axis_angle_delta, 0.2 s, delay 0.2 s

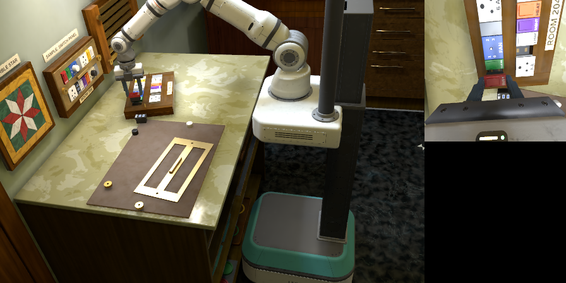R 700 20 99, 0 0 -100, -95 -32 0, 46. Base. Camera -88 1347 940, 27 -75 -60, -96 -26 -9

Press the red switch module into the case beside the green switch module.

position: -0.1 0.1 -1.0; rotation: -0.27 -0.96 0.01 0.5; gripper: 3.6
base: 0.0 0.0 0.0
